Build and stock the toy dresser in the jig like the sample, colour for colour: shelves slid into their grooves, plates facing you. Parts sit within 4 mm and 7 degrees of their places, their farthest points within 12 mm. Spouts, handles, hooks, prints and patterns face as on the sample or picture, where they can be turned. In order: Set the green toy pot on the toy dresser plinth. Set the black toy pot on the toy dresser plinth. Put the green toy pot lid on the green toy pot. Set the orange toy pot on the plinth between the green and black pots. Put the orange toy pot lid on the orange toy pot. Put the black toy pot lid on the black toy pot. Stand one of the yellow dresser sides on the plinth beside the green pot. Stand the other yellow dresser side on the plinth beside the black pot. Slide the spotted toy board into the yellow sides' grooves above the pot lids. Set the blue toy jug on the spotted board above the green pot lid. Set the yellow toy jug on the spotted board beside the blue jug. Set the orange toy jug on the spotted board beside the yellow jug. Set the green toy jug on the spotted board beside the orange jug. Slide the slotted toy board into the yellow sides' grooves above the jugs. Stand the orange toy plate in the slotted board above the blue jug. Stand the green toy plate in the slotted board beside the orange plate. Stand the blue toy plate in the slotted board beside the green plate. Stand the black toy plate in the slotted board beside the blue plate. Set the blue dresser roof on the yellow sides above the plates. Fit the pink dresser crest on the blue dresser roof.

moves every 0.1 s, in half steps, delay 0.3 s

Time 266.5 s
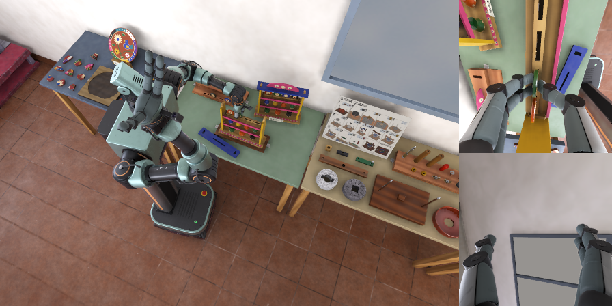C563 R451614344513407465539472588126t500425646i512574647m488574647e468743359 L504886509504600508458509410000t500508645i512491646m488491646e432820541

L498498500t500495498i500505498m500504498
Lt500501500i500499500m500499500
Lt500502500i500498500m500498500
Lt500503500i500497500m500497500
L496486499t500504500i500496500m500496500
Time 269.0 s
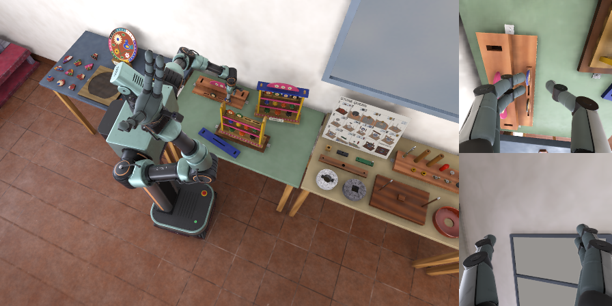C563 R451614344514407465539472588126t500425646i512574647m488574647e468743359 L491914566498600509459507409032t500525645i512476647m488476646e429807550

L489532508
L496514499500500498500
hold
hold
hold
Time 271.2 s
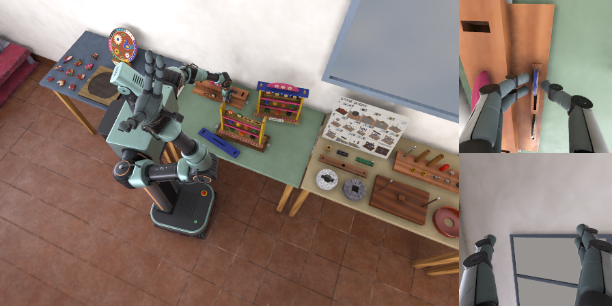C563 R451614344514407465539472588126t500425646i512574647m488574647e468743359 L485935575504600508458509410017t500517645i512483647m488482646e432824538

Lt500495500i500506500m500504500
Lt500495500i500506500m500505500
Lt500499500i500501500
Lt500501500m500505500
Lt500498499i500503499m500501500
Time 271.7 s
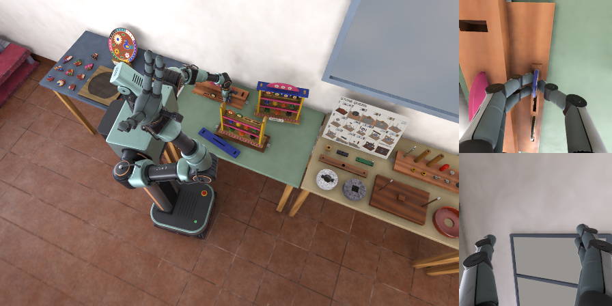C563 R451614344513407465539472588126t500425646i512574647m488574647e468743359 L485936575504600508458509410006t500511645i512489647m488487646e433824537

L498484500t500490496i500509497m500505498
L498468498t500482491i500515494m500510495
L507450491t500477488i500518492m500515493
L518436476
L533430456499498504500t500479489m500515493
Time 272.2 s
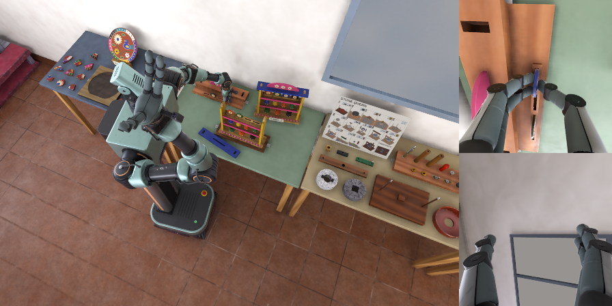C563 R451614344514407465539472588126t500425646i512574647m488574647e468743359 L485934575504600508458509410002t500510646i512491647m488490647e432824538

L545432438499498506500t500480489i500518491
L551432429
L549434426500500502500
L545436424500500502500
L543436423
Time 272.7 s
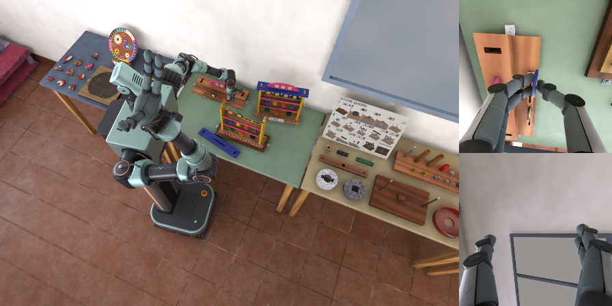C563 R451614344513407465539472588126t500425646i512574647m488574647e468743359 L494917565501600508459508409000t500508645i512492647m488491646e429813546

L541436423
L542434421
L537436423
L538434421
L536434418500500498500
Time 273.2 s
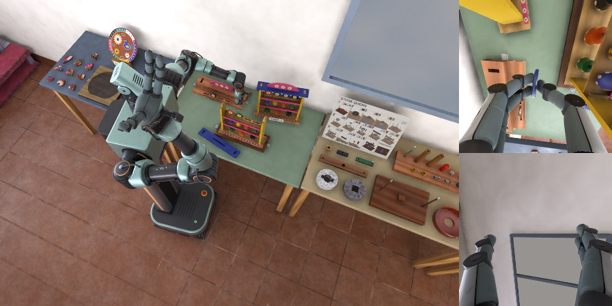C563 R451614344513407465539472588126t500425646i512574647m488574647e468743359 L506900544500600509459508409000t500508645i512492647m488491646e433810548

L533436414501500496500
L525442411499500496500
L515450407499502496500
L503466411
L493482420
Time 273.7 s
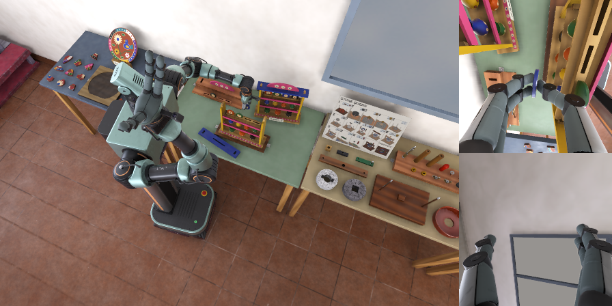C563 R451614344514407465539472588126t500425646i512574647m488574647e468743359 L517884523502600509459509409000t500508645i512492647m488491646e439816543

L492502446
L494514473
L495514491
hold
hold
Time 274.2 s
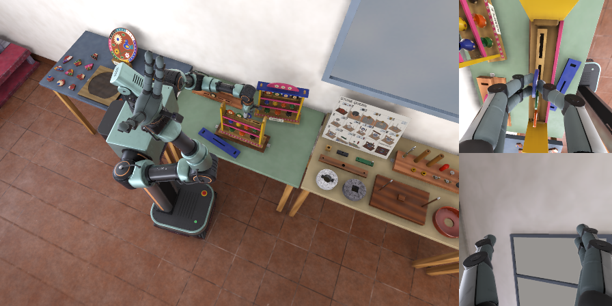C563 R451614344513407465539472588126t500425646i512574647m488574647e468743359 L517879504503600508458509410000t500508645i512492647m488491646e442829529

hold
L496502501498498500500
L496508501498494500500
L498514502
L498516500
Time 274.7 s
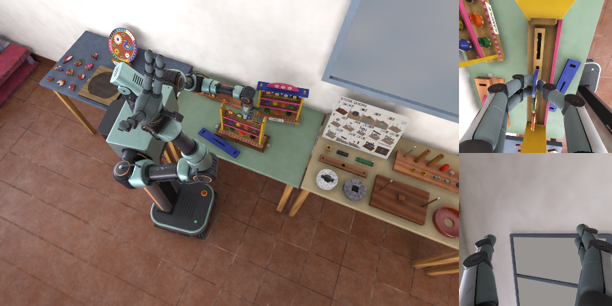C563 R451614344513407465539472588126t500425646i512574647m488574647e468743359 L517881503503600508458509409000t500508645i512492647m488491646e441831527

L498516500m500516492
L498512500
hold
hold
L496498499
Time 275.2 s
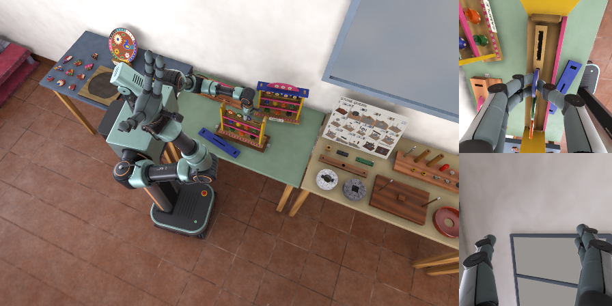C563 R451614344513407465539472588126t500425646i512574647m488574647e468743359 L517885504503600507461508408000t500508645i512492647m488491646e440832526

hold
L498498500
hold
hold
Lt500485493i500513494m500512495
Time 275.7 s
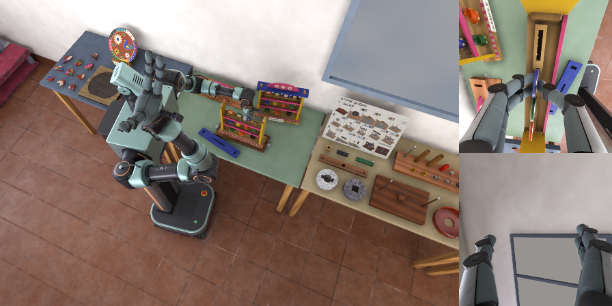C563 R451614344513407465539472588126t500425646i512574647m488574647e468743359 L517886504503600507461508408000t500508645i512492647m488491646e440832526

L498500500t500495498i500505498m500504498
Lt500501500i500499500m500499500
L498498500t500502500i500498500m500498500
L498486500t500503500i500497500m500497500
L498470500t500504500i500496500m500496500
L495450505502500502500t500513500i500488499m500488500
L492440515503500505500t500513500i500487499
L482452540506500513500m500491500
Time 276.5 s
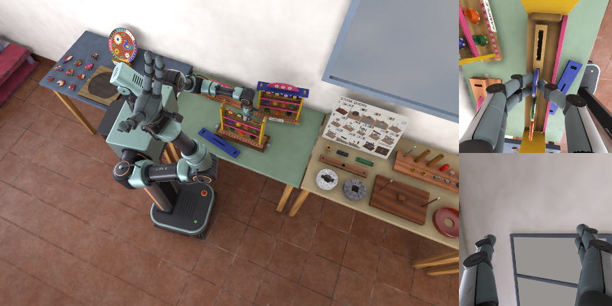C563 R451614344513407465539472588126t500425646i512574647m488574647e468743359 L517885504503600507461508408005t500511646i512489647m488488646e440832526

L470474564509500523500i500495500
L462500581509498523500
L457522589505498519500
L453538590502500514500
L449548586501500510500
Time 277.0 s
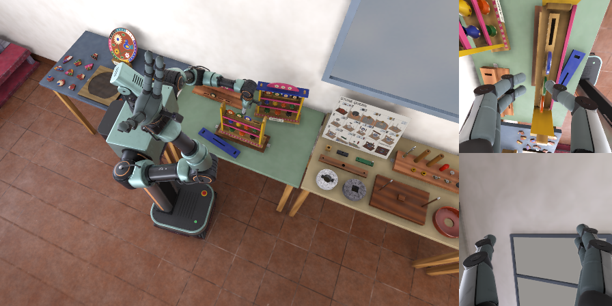C563 R451614344513407465539472588126t500425646i512574647m488574647e468743359 L514874512494599512460508409031t500525646i512476646m488477646e444823535

L448556579499500504500
L449558575498500502500
L447556575498500500500
L447554573496500497500
L444554577496502497500
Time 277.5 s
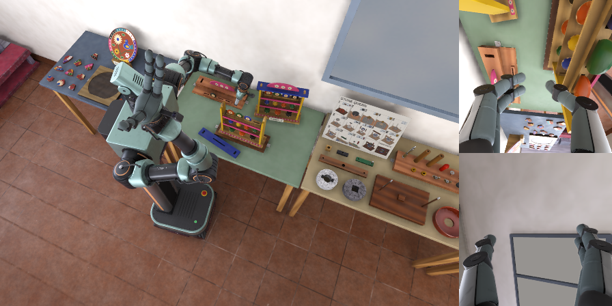C563 R451614344513407465539472588126t500425646i512574647m488574647e468743359 L502885536482597514460505409032t500525646i512476647m488476646e438808548

L444554577497502495500
L443552575497500493500
L438552576495500491500
L436548576495500489500
L435548573498500488500
